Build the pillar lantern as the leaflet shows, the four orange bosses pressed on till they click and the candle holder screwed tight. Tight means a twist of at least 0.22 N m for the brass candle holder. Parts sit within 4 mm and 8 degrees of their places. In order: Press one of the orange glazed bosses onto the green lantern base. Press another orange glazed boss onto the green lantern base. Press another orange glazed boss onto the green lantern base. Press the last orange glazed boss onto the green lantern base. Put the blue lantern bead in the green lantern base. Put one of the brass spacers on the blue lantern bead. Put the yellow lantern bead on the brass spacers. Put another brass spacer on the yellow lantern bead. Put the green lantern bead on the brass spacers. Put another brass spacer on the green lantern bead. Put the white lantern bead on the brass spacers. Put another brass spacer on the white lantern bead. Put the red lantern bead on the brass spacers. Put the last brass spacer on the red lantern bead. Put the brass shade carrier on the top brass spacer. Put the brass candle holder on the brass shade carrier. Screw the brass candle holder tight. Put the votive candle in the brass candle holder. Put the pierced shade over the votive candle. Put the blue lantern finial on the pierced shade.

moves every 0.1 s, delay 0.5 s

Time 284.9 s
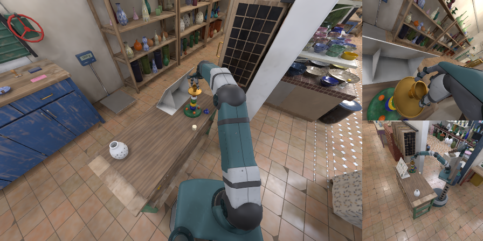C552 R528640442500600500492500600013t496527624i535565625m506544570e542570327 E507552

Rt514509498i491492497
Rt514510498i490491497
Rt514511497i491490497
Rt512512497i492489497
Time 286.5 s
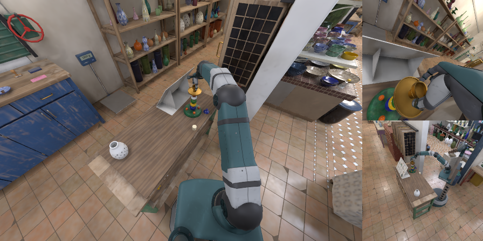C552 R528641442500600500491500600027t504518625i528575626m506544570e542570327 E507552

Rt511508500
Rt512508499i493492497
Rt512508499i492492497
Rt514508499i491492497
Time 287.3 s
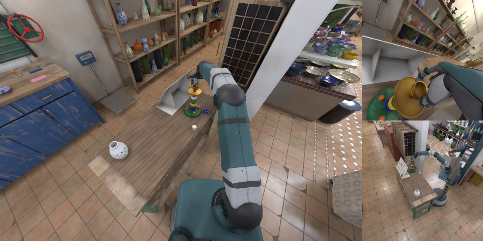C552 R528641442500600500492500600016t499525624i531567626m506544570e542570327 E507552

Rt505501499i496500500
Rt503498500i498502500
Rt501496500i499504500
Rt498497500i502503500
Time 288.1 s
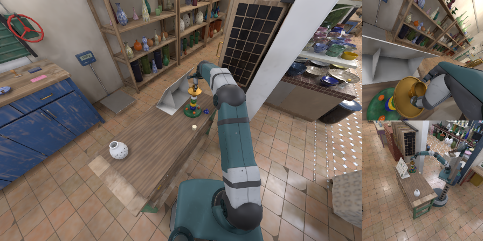C552 R528641442500600500491500600027t517518624i514575626m506544570e542570327 E507552

Rt499511500i502490499
Rt507513500i495488498
Rt509513499i493488497
Rt511509500i494491498
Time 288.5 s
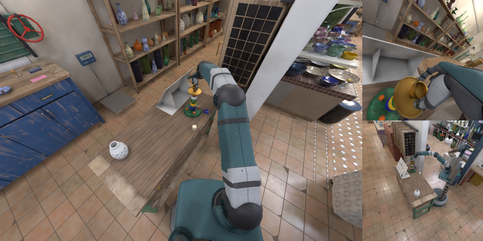C552 R528641442500600500491500600027t502518625i528574626m506544570e542570327 E507552

Rt511508500i493492498
Rt512507499i492492497
Rt513508498i491493497
Rt514508498i490492497
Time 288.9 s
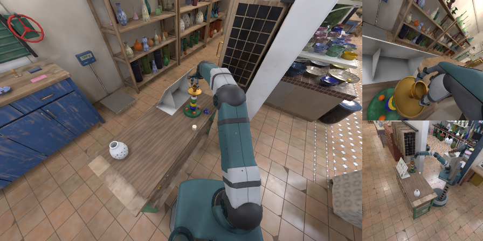C552 R528641442500600500492500600013t496527625i534565625m506544570e542570327 E507552

Rt515510498i491492497
Rt514511497i491490497
Rt512513497i493489497
Rt510513497i496488498
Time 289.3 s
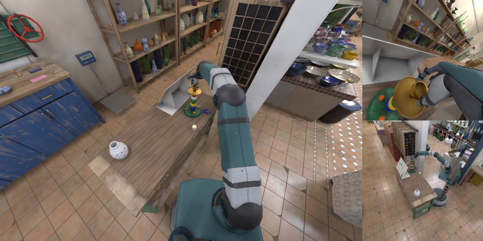C552 R528641442500600500492500600017t500524625i530567626m506544570e542570327 E507552

Rt504499500i498501500
Rt502496500i499504500
Rt499496500i500504500
Rt493498500i507502500
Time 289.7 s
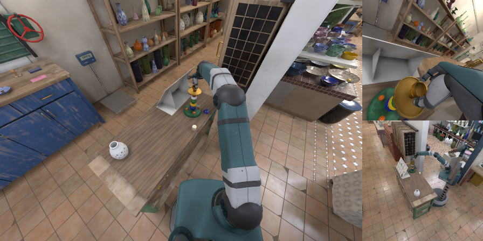C552 R528641442500600500491500600024t512520624i517572625m506544570e542570327 E507552

Rt484502500i515498500
Rt480507500i519493500
Rt484509500i515491500
Rt494510500i506491500
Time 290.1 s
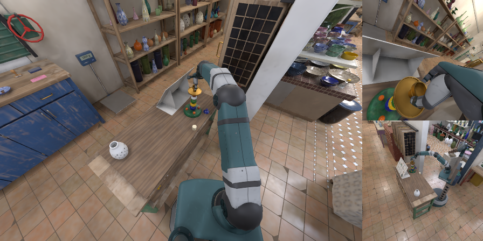C552 R528641442500600500491500600028t517518624i514576625m506544570e542570327 E507552

Rt504512500i497489499
Rt509513499i493487497
Rt511509500i494491498
Ri493492498
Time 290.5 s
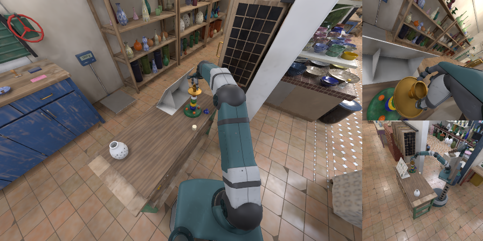C552 R528641442500600500492500600024t499520625i532572626m506544570e542570327 E507552

Rt511507499i492492497
Rt512508499i492493497
Rt513508498i491492497
Rt515509498i491492497
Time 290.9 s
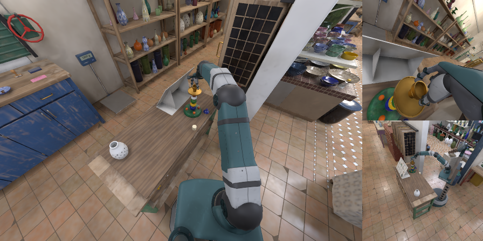C552 R528641442500600500492500600012t496527624i534565625m506544570e542570327 E507552

Rt514511497i491491497
Rt513512497i492490497
Rt511513498
Rt505500500i497501500
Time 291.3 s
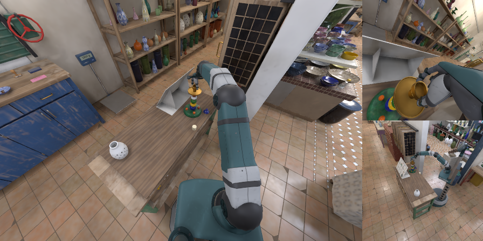C552 R528641442500600500491500600019t503523625i527569626m506544570e542570327 E507552

Rt503497500i499504501
Rt501496499i499504500
Rt496497500i503503500
Rt487500500i511500500
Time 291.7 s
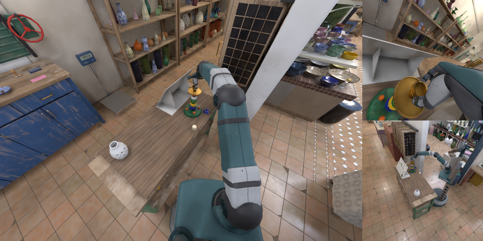C552 R528641442500600500491500600023t514520624i516572625m506544570e542570327 E507552

Rt481505500i518495500
Rt481509500i518491500
Rt490510500i510491500
Rt500511500i500490499
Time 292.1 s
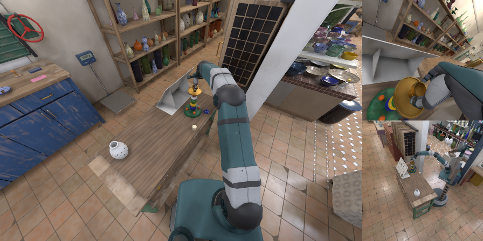C552 R528640442500600500491500600029t516516624i515577625m506544570e542570327 E507552

Rt508513500i494488498
Rt509513499i493488497
R500500500t511508500i494491498
Ri493492498
